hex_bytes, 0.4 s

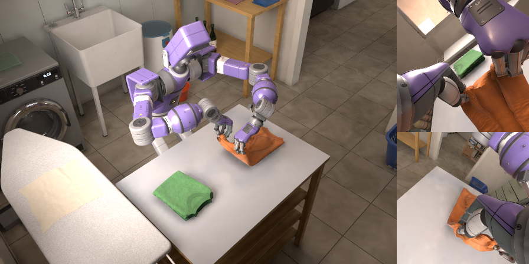R 68 1150 1254, -8 99 -7, 83 10 54, 1, tips 14 36 125, 20 52 126, 2 52 126, -13 47 122. L 148 1151 1151, -9 99 -8, 77 13 63, 4, tips 15 -34 125, 21 -53 126, 7 -52 127, -13 -47 121. Base. Camera 2102, -2 67 74, 100 3 0

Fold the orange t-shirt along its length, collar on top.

80F94A70287E7FA7FCFFF8008008008008008008008008008008008007E79486FA88E7F5800FFF800800800800800800800800800800800800800800800
